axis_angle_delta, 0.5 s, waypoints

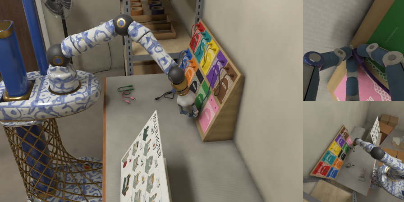R 673 -181 58, 37 5 -93, 93 -4 37, 8, tips 0 -11 146, 14 7 147, -9 3 147. Base. Camera 326 -1332 963, 10 81 -57, 99 -13 -1

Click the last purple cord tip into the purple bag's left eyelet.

position: -1.1 0.0 1.1; rotation: -0.20 0.93 -0.31 0.1; gripper: 0.0; thumb: 0.0 -0.3 0.1; index: -0.9 -0.2 -0.4; middle: 0.9 -0.4 -0.2
base: 0.0 0.0 0.0
